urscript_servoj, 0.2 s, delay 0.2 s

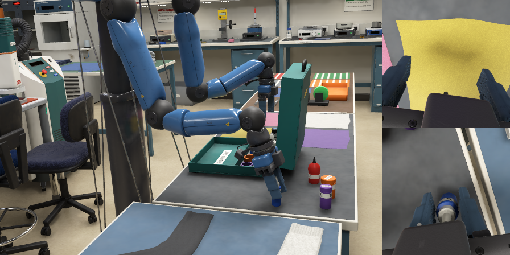R joints 2 14 84 1 -79 -2, 601 -231 44, 34 0 -94, 0 -100 0, 35. L joints 39 -2 117 0 -115 -39, 335 424 102, 0 0 -100, 0 -100 0, 94. Torso joints 742. Base. Camera 975 -1358 586, -48 83 -28, 87 48 -6
servoj([0.0346, 0.2518, 1.4661, 0.0138, -1.3718, -0.0390]) # right
rq_move(160) # right
servoj([0.6855, -0.0318, 2.0465, 0.0004, -2.0097, -0.6844]) # left
rq_move(0) # left
set_torso([0.742])
set_base([0.000, 0.000, 0.0000])

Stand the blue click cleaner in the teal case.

servoj([0.0333, 0.2500, 1.4704, 0.0132, -1.3742, -0.0377]) # right
rq_move(192) # right
